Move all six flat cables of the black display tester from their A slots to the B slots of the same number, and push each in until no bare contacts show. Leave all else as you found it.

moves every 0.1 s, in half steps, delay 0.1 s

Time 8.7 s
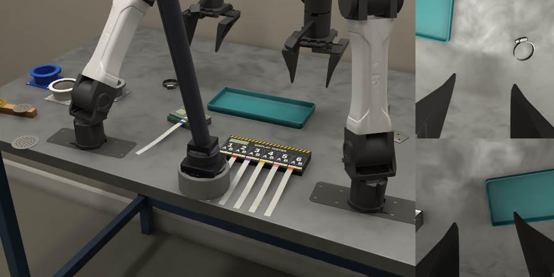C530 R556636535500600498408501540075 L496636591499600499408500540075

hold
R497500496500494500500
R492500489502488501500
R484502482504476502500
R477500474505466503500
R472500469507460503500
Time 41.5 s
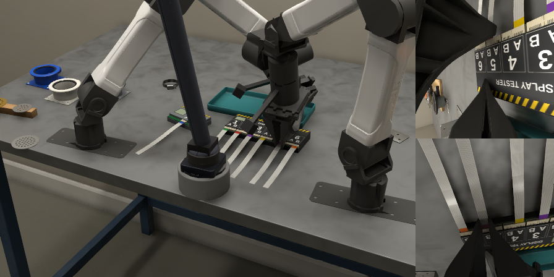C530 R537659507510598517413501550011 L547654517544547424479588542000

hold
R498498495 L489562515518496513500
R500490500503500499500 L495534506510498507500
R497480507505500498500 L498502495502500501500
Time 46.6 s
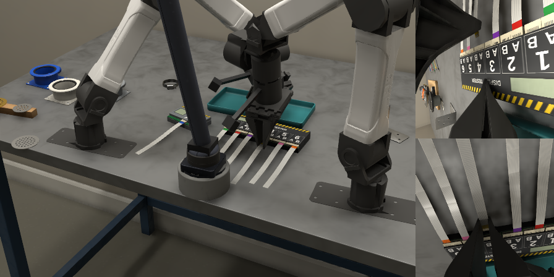C530 R529658508509598515413500550009 L533655525543549424478587544000

hold
hold
R504502502501502498500
R503504504502502496500
R505504504
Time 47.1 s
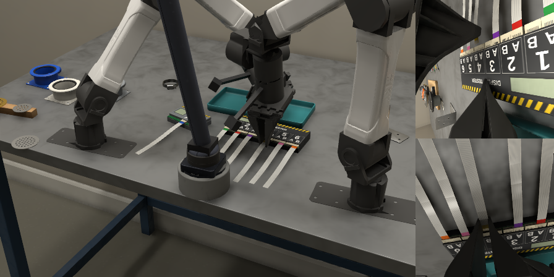C530 R530658509509598516413500550009 L533655525543549424478587544000

R505504504502502496500
hold
R503502504
hold
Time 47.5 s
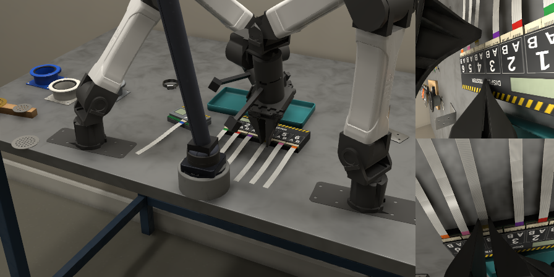C530 R530659509511598517414501550009 L533655525543549424478587544000

hold
R505498513508500497500 L482564514518500513500
R509496528516500494500 L474578512520502518500
R517492554527502490500 L456608515529506527500
R526486581537508487500 L433644520539508540500
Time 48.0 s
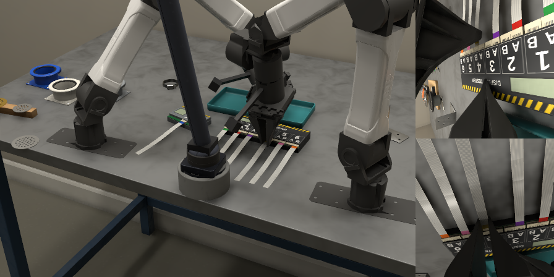C530 R531659510511598518414501551009 L533655525543549424478587544000

R538478613551514482500 L410674522547512551500
R549472640561518478500 L391696526556516559500
R550468643561518478500 L386700526557516562500
hold
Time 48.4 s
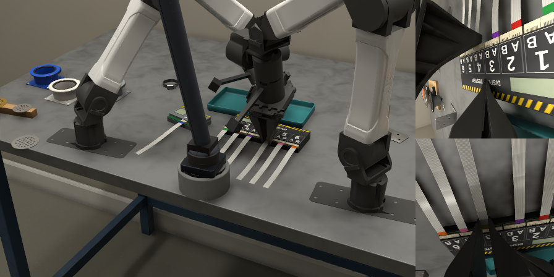C530 R531659512513597521413501550010 L533656524542550424477587545000

hold
R545468629 L392692529554514559500
R537474610550516484500 L408674527549512552500
R529482589537512487500 L428650526542508542500
R520486565526508492500 L448616522534504531500
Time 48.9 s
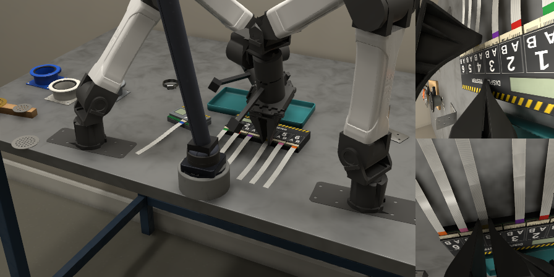C530 R531659512512597520413501550009 L533656524542550424478587544000

R513492539515504496500 L464586516523502522500
R504494515505502498500 L478570518519500516500
R496498494496500503500 L487562518519500511500
R496498489495498502500 L489560519520500509500
hold
L490562517
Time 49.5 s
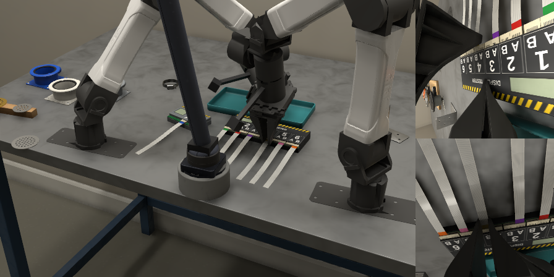C530 R531659511511598518413501549009 L533655525544549424479587544000

R499498493496500503500
hold
hold
R497498492495498502510
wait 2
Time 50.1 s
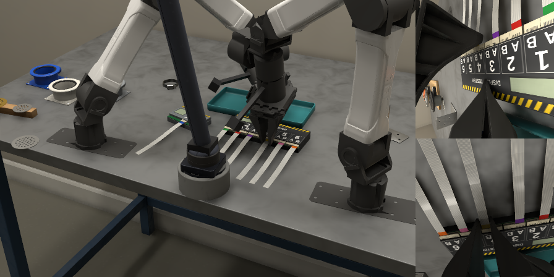C530 R531659511511598517413501550014 L533655525544549424479587544000

R498498495499500502500
R499496497
R501488503502500501500
R497478505503500499500
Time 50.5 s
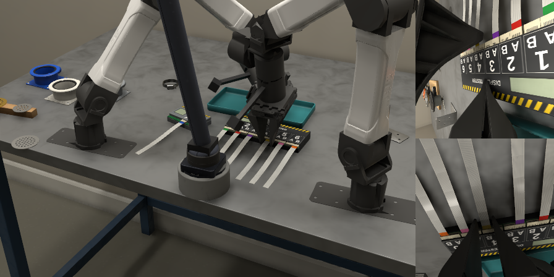C530 R531659510510598517413501549019 L533655525544549424479587544000

R489476510
R474480517
R457490522501500498500
R447500528
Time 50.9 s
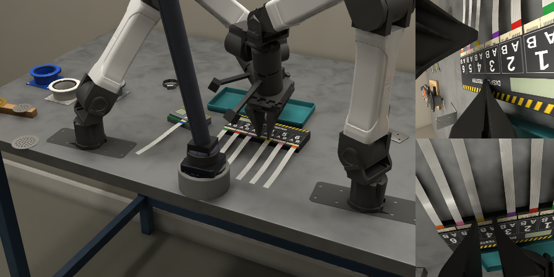C530 R530655511511598518413500549019 L533655525544549424479587544000

R455512525
R473520516
R488518507500500500500
hold
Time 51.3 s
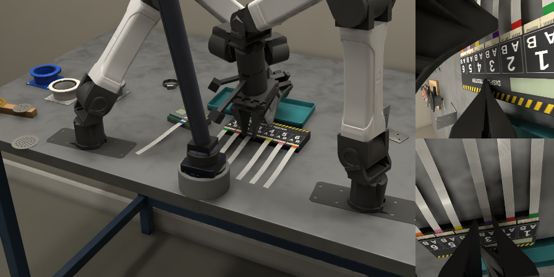C530 R522657515512598517413502549019 L533655525544549424479587544000

hold
hold
R500506504
R501508507501500498500
R501508507
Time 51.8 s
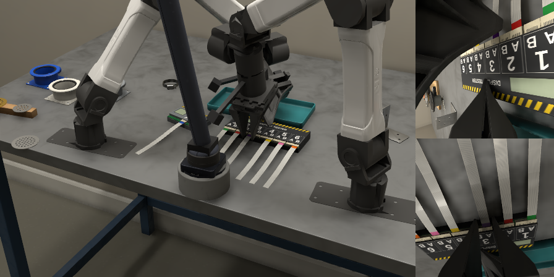C530 R522658516511598518413501550019 L533655525544549424479587544000

R500506504501500498500
hold
hold
R503502504501502498480
hold
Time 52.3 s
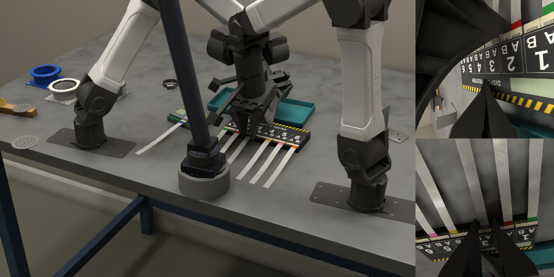C530 R522659516512598518413501549019 L533655525544549424479587544000

R502502505
hold
hold
hold
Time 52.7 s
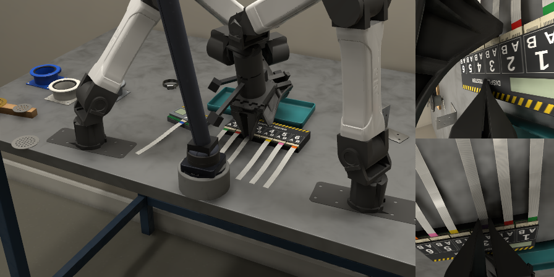C530 R522659516512598518413502550010 L533655525544549424479587544000

R490502478491498505500 L489586532532498513500
R484500453480496510500 L487610547543498516500
R481500441474494512500 L484630559551498517500
R477500432469494514500 L478648569561498520500
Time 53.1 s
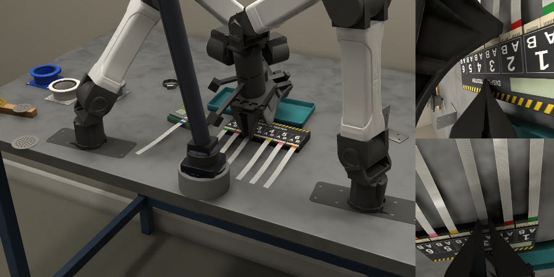C530 R522659516512598517413502549010 L533655525544549424478587544000

R478500425467494513500 L475666581569498522500
R488500441474496508500 L471680590578498523500
R495500464482498505500 L471680590
R496500485492500503500 L473674587573498523500
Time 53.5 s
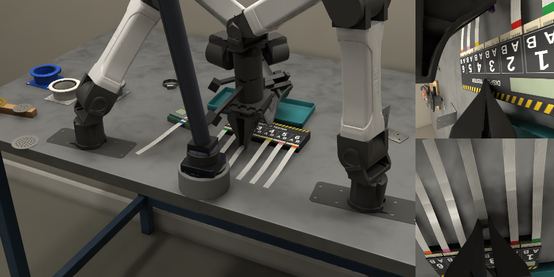C530 R518658506505600502411503546010 L533656526543550425478587545000

R503502499502500501500 L475656577565498522500
R509500509506502496500 L477638564557498520500
R511500514511502496500 L480620552547500518500
R512498521513504495500 L482600538537500515500
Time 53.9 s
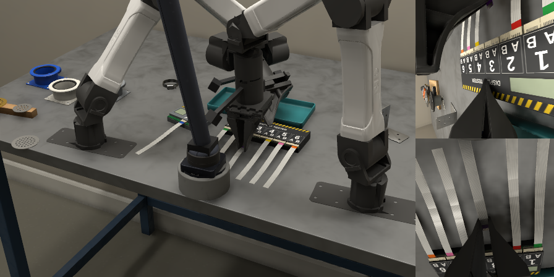C530 R518658505504600501412503547010 L533656525543549425478587544000

R520498534520506494500 L485578526527500513500
R526500543526508492500 L488560516519500511500
R528500535520506494500 L487556514516500512500
R518500522
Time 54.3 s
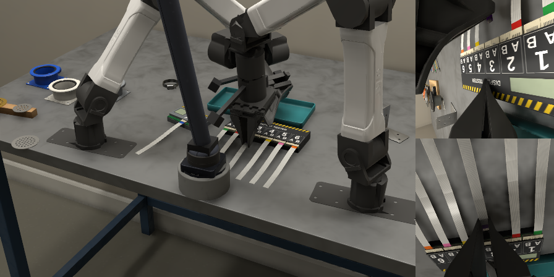C530 R521658510508599512413501549009 L533655525543549424479587544000

R511498510
hold
hold
hold
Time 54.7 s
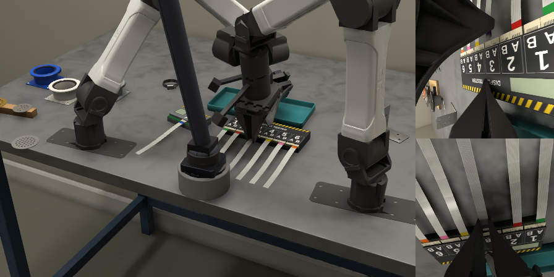C530 R523658513509598516414500550009 L533655525544549424478587544000

R505502503502494496500
R508504502501492494500
R509506504
R505504503499496497500
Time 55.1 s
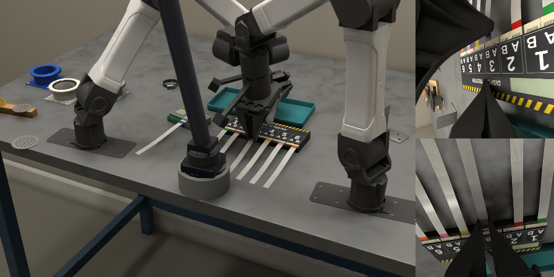C530 R524658513510598517412501548009 L533655525544549424478587544000

hold
hold
R501498516510506498500 L481564513519500516500
R503494530520510496500 L474576514522502519500
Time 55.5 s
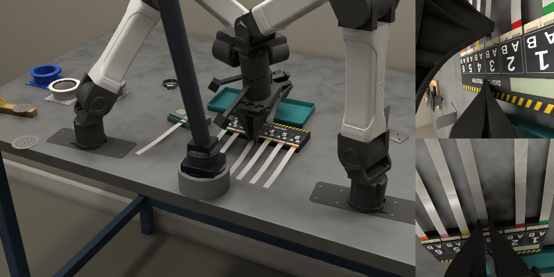C530 R524659513510598516412502547010 L533655525543549424479587544000

R513492561532514493500 L454608518530504530500
R524486591541514488500 L433642521540508541500
R540478618551516482500 L410672522549512552500
R554472644560520475500 L392694522555516561500
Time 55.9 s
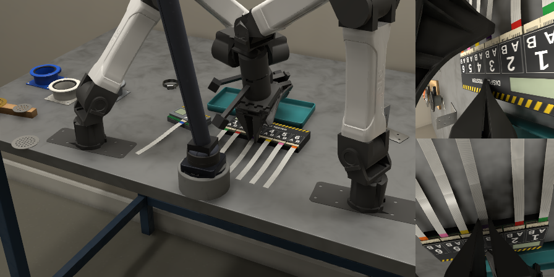C530 R524659514512597519413501550009 L533656525543549424478587544000

R558470649562522476500 L387698524557516562500
hold
R553468633
R549470627557518478500 L392688522
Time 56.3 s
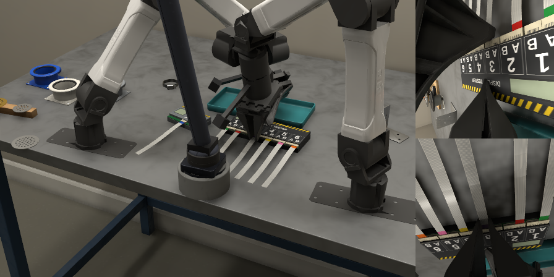C530 R525659516513597521414501550009 L533656525542550424478587545000

R540476607548514483500 L408670523551512552500
R530484582537512487500 L428646522542508542500
R521490559526508492500 L448614517533504533500
R513494535515504496500 L465584513522502524500
R505498509504500502500 L475568515521500516500
R497500488494498504500 L485558517519498511500
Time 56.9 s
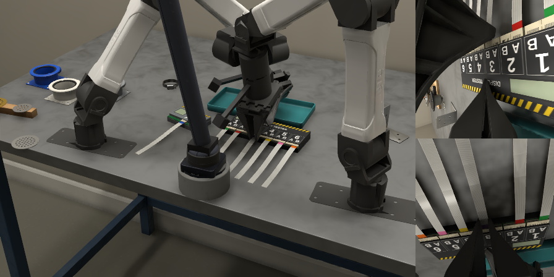C530 R525659516513597520413501550009 L533655525543549424479587544000

R497502483494498504500 L486558516519500511500
L486558516
hold
hold
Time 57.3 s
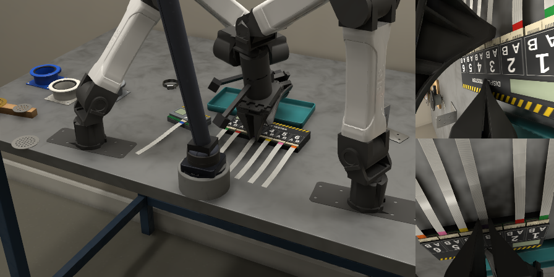C530 R525659515512597519413501550009 L533655525544548424479587543000

R500502487495500502510
hold
hold
R500500491
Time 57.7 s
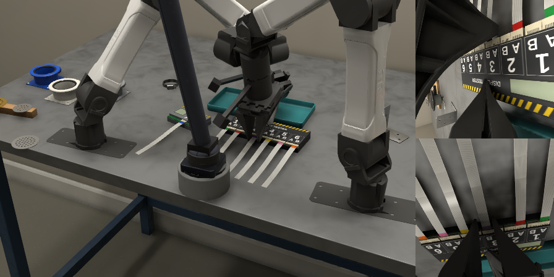C530 R525659514511598518413500550019 L533655525544548424479587544000

R500494496 L490542511514500509500
R501482503499504502500 L496512503505500503500
R491474509502504501500 L496488503502500501500
R478474514502502501500 L490474511503498499500
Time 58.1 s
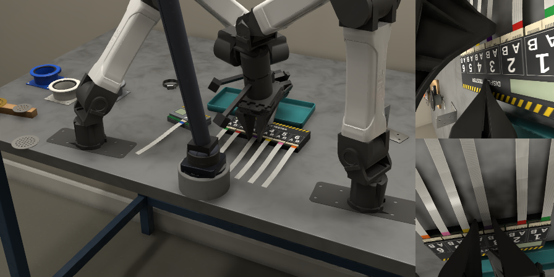C530 R525658514512598517414501550019 L533654525544548424479588543000

R464482521 L476468518503500499500
R450494527 L459472531
R450506527 L445488538501500498500
R463514522 L442504539500502500500
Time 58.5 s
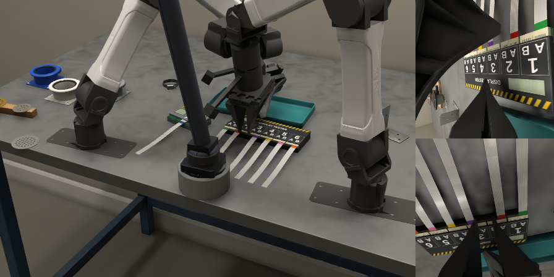C530 R519655518511598518414500551019 L528650528544548424478588543000

R478516514 L452514531499502502500
L471518520
L485524508
R496502503502500501500 L494526499499500502500
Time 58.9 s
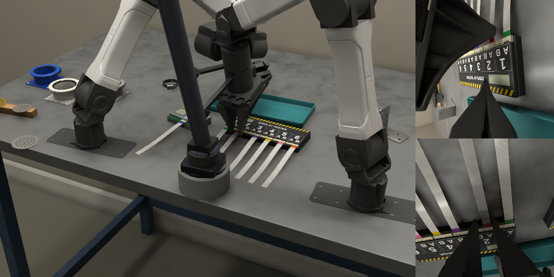C530 R515657520512598517414501551019 L522652533543548424479588543000

L494528499504502502500
L493532510510502502500
L492528512512502503500
L494526508
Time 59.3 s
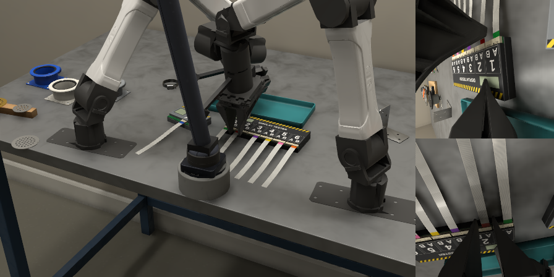C530 R515657520511598518414500551019 L521655533543549424479587544000

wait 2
R500506504501500498500
R504510506502500496500
hold
R501506503
hold
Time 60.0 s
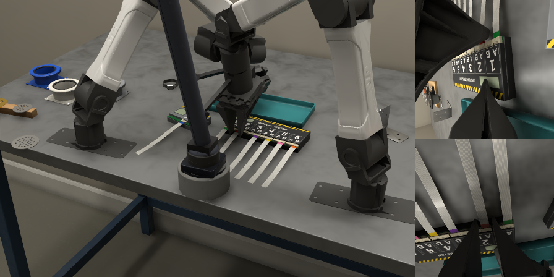C530 R515658521512598518414501551019 L521655533543549424479587544000

R500504500501500498480
hold
L493526510
hold
L494526508512504503500
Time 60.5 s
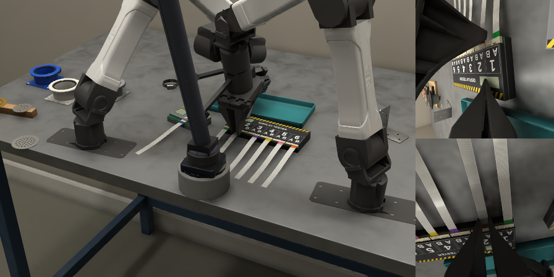C530 R515658521512597519414501551010 L521655533543549424479587544000

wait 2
R494502489495498502500 L492544521520504505500
R490502475489498504500 L492562527527506504500
R486502465483496508500 L491578533536506504500
R483500452480496510500 L489594541542508504500
R477498441474494512500 L488612554553510505500
R471498429469494514500 L486628567561512507500
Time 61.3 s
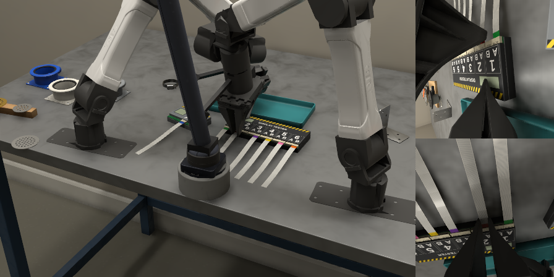C530 R515658520512598518414502551010 L521656534543550425479587545000

R468496419466492515500 L487644580570514506500
R479496433473494511500 L484660590578514508500
R490498460 L485660593
R495498487 L485654588574514506500
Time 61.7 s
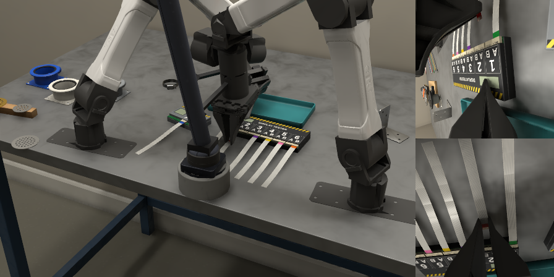C530 R511658511506600505412503547010 L521656534543550425479586546000

R503498504502502501500 L486638577565512506500
R508496511507502499500 L486622564557512507500
R513496515511504496500 L485606550548510507500
R517498521513504495500 L486590535537508506500
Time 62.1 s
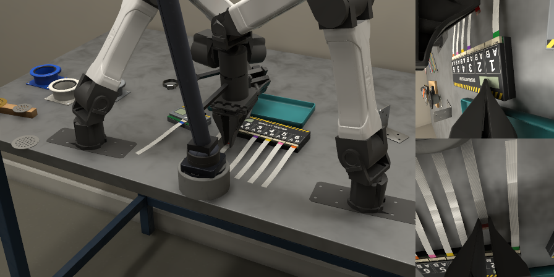C530 R511658509504600502412502547009 L521656534543550425479587545000

R524500533519508493500 L487572523528508506500
R531500543524510491500 L487556514519506507500
R529500538519506491500 L487554514
R520500523
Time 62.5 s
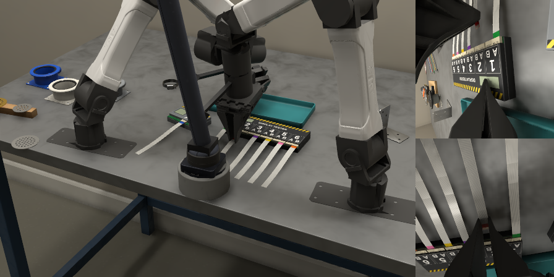C530 R514657513507599510413501550009 L521656533543549424479587545000

R511498510 L487556514519504507500
R507498503502500501500
hold
hold
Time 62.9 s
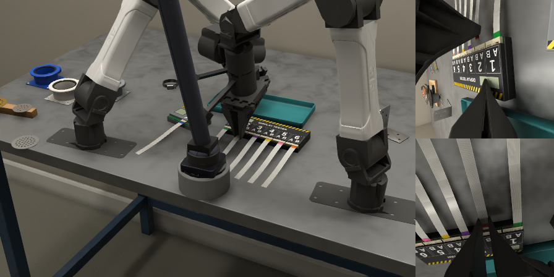C530 R517657517510598516414500551009 L521655533544548424479587544000

R503502499501498498500
R503506499500496496500
R505506503
R505504503502498496500
